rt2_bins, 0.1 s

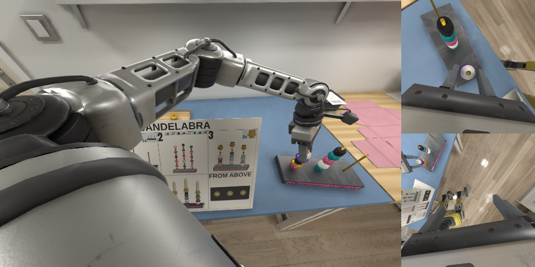R 346 -312 523, 0 0 -100, 0 -100 0, 110. L 532 -6 121, 1 -42 -91, -100 -1 0, 42. Base. Head 44 48. Camera 97 55 515, 48 47 -74, 70 -72 0

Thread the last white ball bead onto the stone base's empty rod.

0 128 128 128 128 128 128 0 128 138 141 128 128 130 159 128 128 128 128 128
